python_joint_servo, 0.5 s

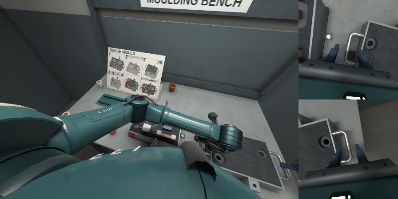R joints -7 97 -30 106 -103 33 22, 373 -494 75, 34 0 -94, 1 -100 0, 40. L joints 59 -12 -91 82 -141 93 94, 373 -151 76, 34 2 -94, 2 -100 -1, 54. Torso joints 436. Base. Camera 104 26 582, 63 22 -74, 33 -95 0
right.servo_j([-0.126, 1.697, -0.532, 1.847, -1.793, 0.577, 0.380])
right.gripper.move(0.040)
left.servo_j([1.031, -0.206, -1.595, 1.436, -2.453, 1.630, 1.646])
left.gripper.move(0.054)
torso.move(0.436)
base.move(0.000, 0.000, 0.000)

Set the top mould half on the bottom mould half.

right.servo_j([-0.108, 1.490, -0.477, 1.750, -1.915, 0.685, 0.333])
left.servo_j([0.987, -0.214, -1.638, 1.331, -2.482, 1.525, 1.611])
left.gripper.move(0.040)
